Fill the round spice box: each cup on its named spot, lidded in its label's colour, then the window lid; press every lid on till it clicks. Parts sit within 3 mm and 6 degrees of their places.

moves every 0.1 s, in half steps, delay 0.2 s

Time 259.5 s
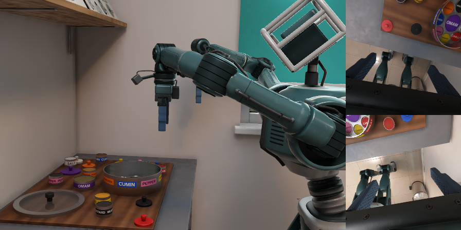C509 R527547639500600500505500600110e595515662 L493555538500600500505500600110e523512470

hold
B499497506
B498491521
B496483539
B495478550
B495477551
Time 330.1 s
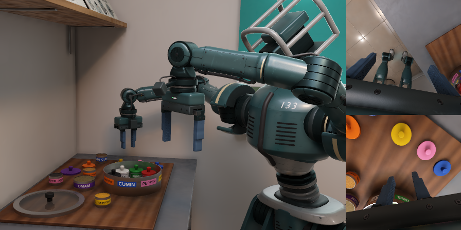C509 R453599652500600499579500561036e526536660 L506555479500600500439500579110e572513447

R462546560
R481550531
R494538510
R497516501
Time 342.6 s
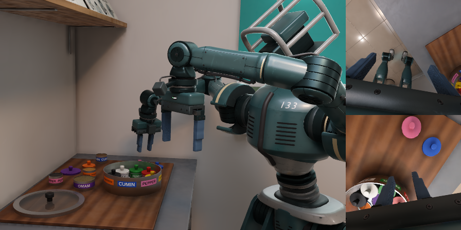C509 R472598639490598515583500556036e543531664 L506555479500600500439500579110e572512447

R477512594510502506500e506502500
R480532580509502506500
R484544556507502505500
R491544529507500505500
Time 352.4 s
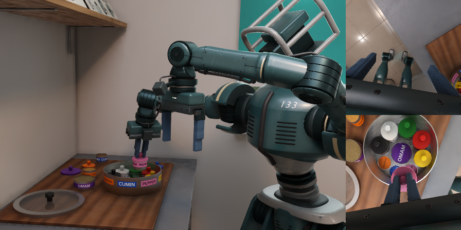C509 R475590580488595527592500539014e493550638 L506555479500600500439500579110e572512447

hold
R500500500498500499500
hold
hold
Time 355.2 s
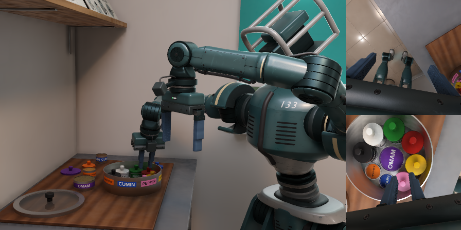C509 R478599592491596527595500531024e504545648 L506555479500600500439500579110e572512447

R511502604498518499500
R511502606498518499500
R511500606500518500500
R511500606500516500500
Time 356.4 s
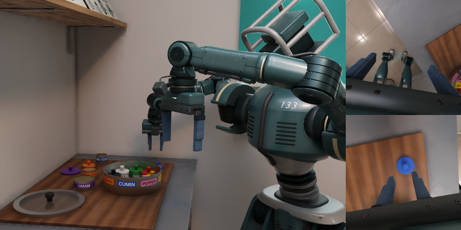C509 R485604656502597523600500492036e553532664 L506555479500600500439500579110e572512447

R500514500
hold
R500500500
hold
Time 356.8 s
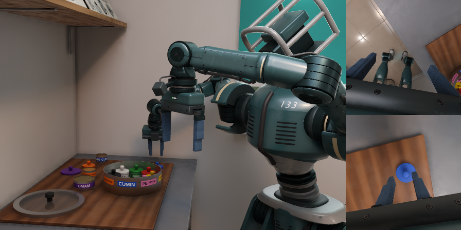C509 R485609657502597523599500489036e552532664 L506555479500600500439500579110e572512447

R502510501
R504526502
R506540502
R506548502e487514501
R504544502500500500492
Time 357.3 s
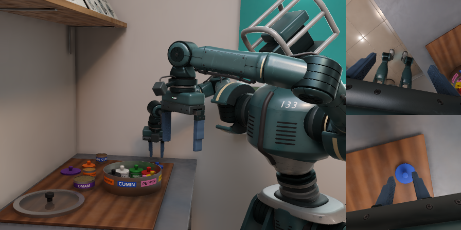C509 R486612657502597523599500489036e551532664 L506555479500600500439500579110e572512447

R502532501
R501520498
hold
hold
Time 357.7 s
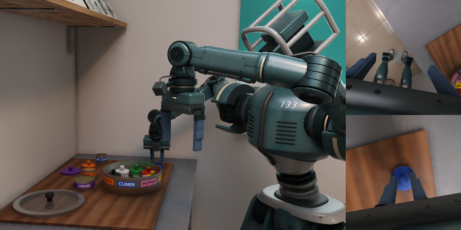C509 R486620658503597524599500489028e549534665 L506555479500600500439500579110e572512447

R501506498500500500472
hold
hold
hold
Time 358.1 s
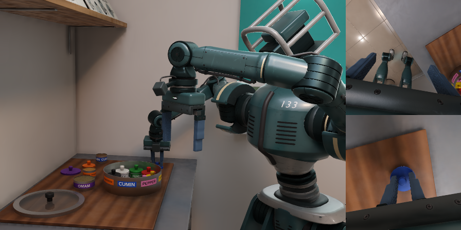C509 R487620658502597524599500489016e549534665 L506555479500600500439500579110e572512447

hold
hold
R497480501
R496450500
R490420503500494500500e520490498
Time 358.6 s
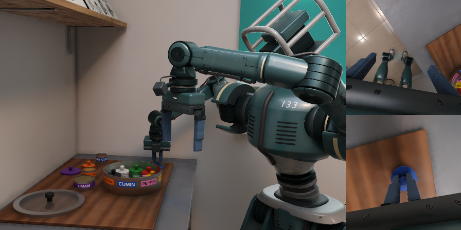C509 R486619658502597524599500489014e549534665 L506555479500600500439500579110e572512447

R477408508500486500500e516490498
R445428519501484498500e477498499
R415460528501484498500e440510499
R397486531501482498500
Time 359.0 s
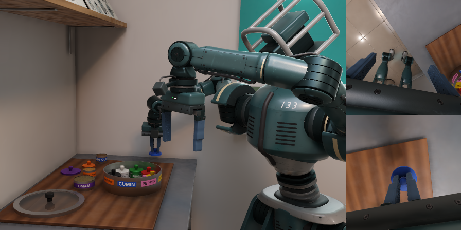C509 R480602660500597524600500497014e550532664 L506555479500600500439500579110e572512447

R391498533500482500500
R391500533501482503500
R393500534502482501500
R391500533502482501500
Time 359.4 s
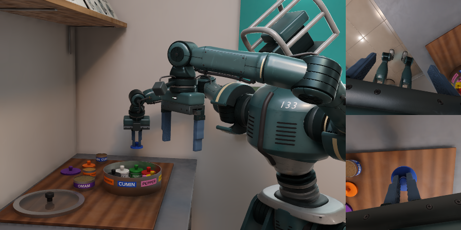C509 R457600667498597523599500510014e532536662 L506555479500600500439500579110e572512447

R391502533502484501500
R398500534502484501500
R405500531504484502500
R421500524503488503500
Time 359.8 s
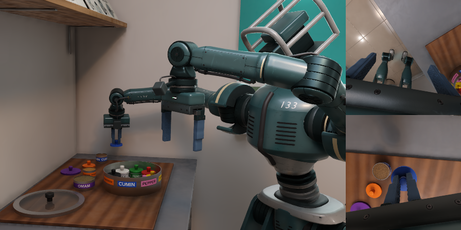C509 R435600674496597522597499523014e511542654 L506555479500600500439500579110e572512447

R440498519502492501500
R467498512502494501500
R488500504
hold
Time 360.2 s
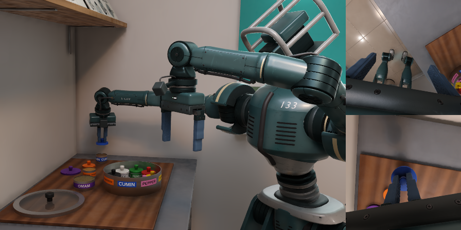C509 R422600678493597522595500530014e497548642 L506555479500600500439500579110e572512447

hold
R501512492509500504500
R505524483517500505500
R510530476521500506500
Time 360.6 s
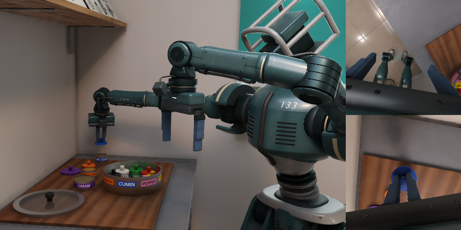C509 R421601677492596526595500530014e498548644 L506555479500600500439500579110e572512447

R509532473520500508500
R508532481513500505500
R504528491506500502500
R501522498
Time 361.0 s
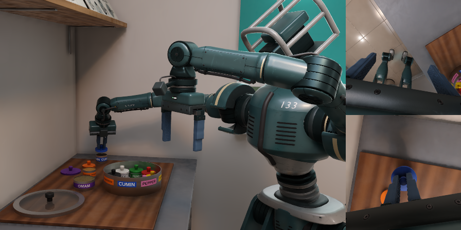C509 R423608673488591539595500530014e504546649 L506555479500600500439500579110e572512447

R500516500
R498508506
R496504509498500499500
R497504507491500496500
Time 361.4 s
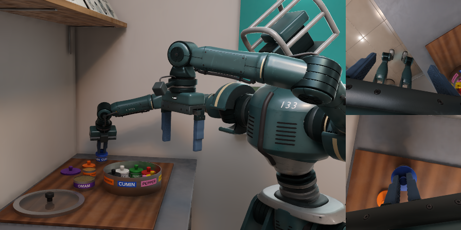C509 R423611673487591540596500530014e503546648 L506555479500600500439500579110e572512447

R498508504481500494500
R498510504477500493500
R498510504480500492500
R498516504487500495500
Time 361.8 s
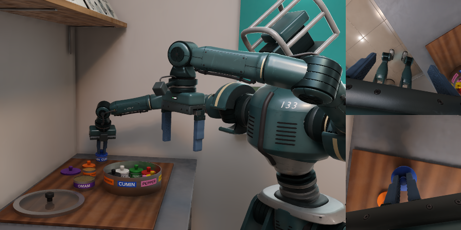C509 R423612674491595528595501530014e501548646 L506555479500600500439500579110e572512447

R498522504
R500530506
R500536506
R498538506
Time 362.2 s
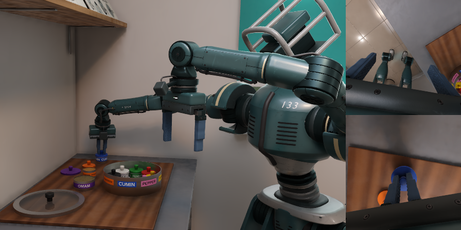C509 R423612674492597522596502530014e499550644 L507555478500600500439500579110e572512447

hold
hold
R498518504
R500494500
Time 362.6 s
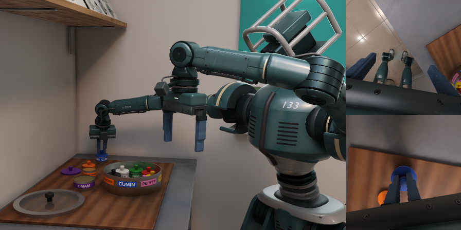C509 R423612674491597522596502529014e498550644 L507555478499600500439500579110e572512447

R500462500
R501426498
R507404488502498501500
R512406470
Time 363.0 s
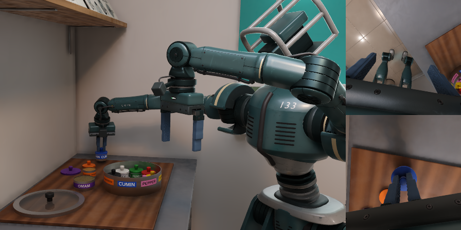C509 R423605674493597522595500530014e500548645 L506555479500600500439500579110e572512447

R524436441500498500500
R536470413
R545492400500496500500e537492526 Le500500500
R547500396
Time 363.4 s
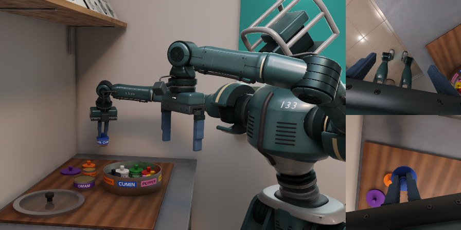C509 R428590662492597523595500532014e507544651 L506555479500600500439500579110e572512447

R545502395498498499500
R545504395498498499500
R545502395498496499500
R545502395
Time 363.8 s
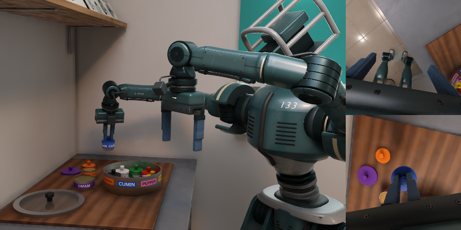C509 R437590639491597523594500534014e511543654 L506555479500600500439500579110e572512447

R545502395498498499500
R545502395498496499500
R545502395
R545502395498498499500
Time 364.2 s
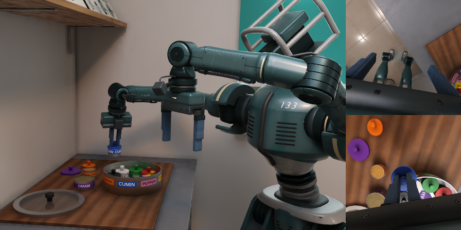C509 R447590617491597523593500537014e509543652 L506555479500600500439500579110e572512447

R542502396498498499500
R544500397498496499500
R544500397
R541500404498498499500e448514448
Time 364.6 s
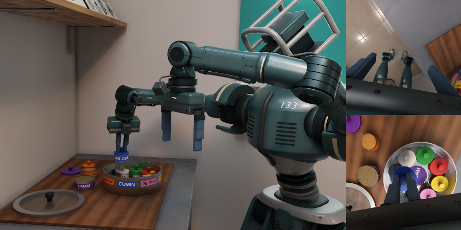C509 R457590594490597522592500539014e500547645 L506555479500600500439500579110e572512447

R531500424e458506455
R521500448500498500500
R512500475
hold
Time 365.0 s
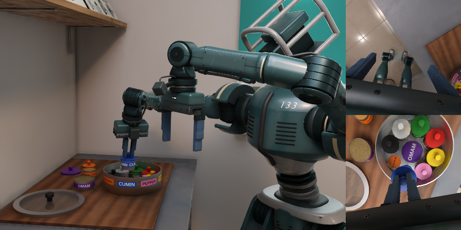C509 R464590577490597522592500540014e491549636 L506555479500600500439500579110e572512447

R500500500
hold
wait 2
R496518509
R493538517
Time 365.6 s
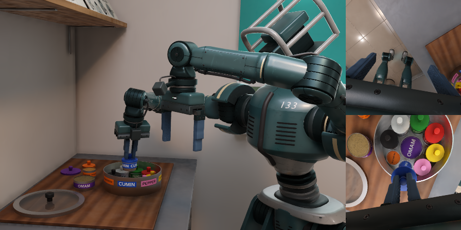C509 R464590576490597522592500540014e490549635 L506555479500600500439500579110e572512447

R495554513
R498564504
R498562499
R499550497
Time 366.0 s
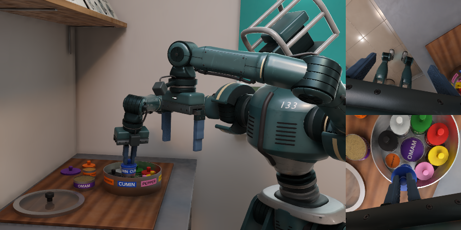C509 R463600579490597522592500540014e492550637 L506555479500600500439500579110e572512447

R499534497498498499500
R501524498
R503518499500500500500
R503514499
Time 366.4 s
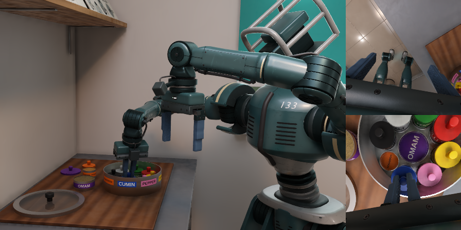C509 R463609578490597522591500540014e492552637 L506555479500600500439500579110e572512447

hold
hold
R502502501498500499510
hold
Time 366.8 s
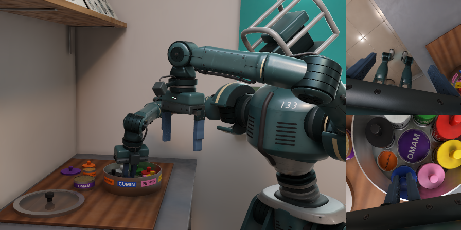C509 R463612578490597522592500540014e492553637 L506555479500600500439500579110e572512447

hold
R500502500
R500496500
R500474500
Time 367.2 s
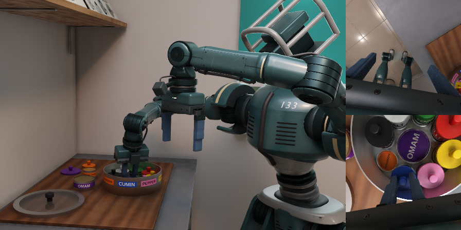C509 R463612578490597521592500540024e492552637 L506555479500600500439500579110e572512447

R496448505
R480440528
R462446556
R447468576
